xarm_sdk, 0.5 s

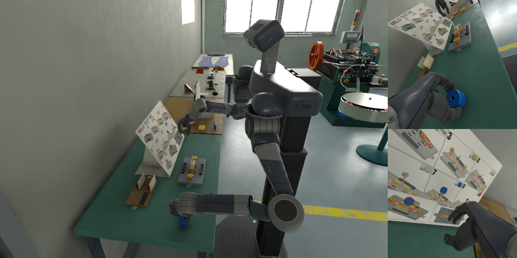R 420 -315 113, 0 0 -100, 87 -50 0, 31, tips 15 24 124, 23 70 126, 6 70 126, -10 40 66, -21 39 59. L 369 282 29, 0 0 -100, -42 91 0, 40, tips 15 -19 125, 24 -74 126, 6 -74 125, -10 -40 61, -21 -40 56. Base. Camera 279 915 805, 6 -88 -47, -100 -6 -2
right.set_servo_cartesian([420.0, -314.5, 113.1, -179.8, 0.0, 60.2])
right.set_gripper_position(279)
right.move_thumb(15.1, 23.6, 124.4)
right.move_index(23.3, 70.0, 125.9)
right.move_middle(6.4, 70.3, 125.7)
right.move_ring(-9.7, 40.0, 65.7)
right.move_little(-21.3, 39.2, 59.2)
left.set_servo_cartesian([369.0, 282.2, 29.2, 179.9, -0.1, -155.0])
left.set_gripper_position(351)
left.move_thumb(15.1, -18.9, 124.5)
left.move_index(24.0, -73.7, 125.7)
left.move_middle(6.1, -73.5, 125.3)
left.move_ring(-9.8, -40.2, 61.4)
left.move_little(-20.8, -39.9, 55.5)
base.move(0.0, 0.0, 0.0)

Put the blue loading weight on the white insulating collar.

right.set_servo_cartesian([419.8, -314.7, 113.2, -179.8, 0.0, 60.2])
right.move_thumb(15.3, 24.2, 124.8)
right.move_index(23.3, 69.9, 125.9)
right.move_middle(6.4, 70.2, 125.7)
right.move_ring(-9.8, 40.0, 65.8)
right.move_little(-21.4, 39.3, 59.6)
left.set_servo_cartesian([367.9, 244.8, 70.8, 180.0, -0.1, -155.0])
left.set_gripper_position(220)
left.move_thumb(17.1, -46.3, 117.5)
left.move_index(22.6, -59.7, 122.7)
left.move_middle(6.2, -60.6, 121.3)
left.move_ring(-9.7, -41.2, 57.1)
left.move_little(-20.8, -39.6, 52.6)
base.move(0.2, 0.0, 0.0)
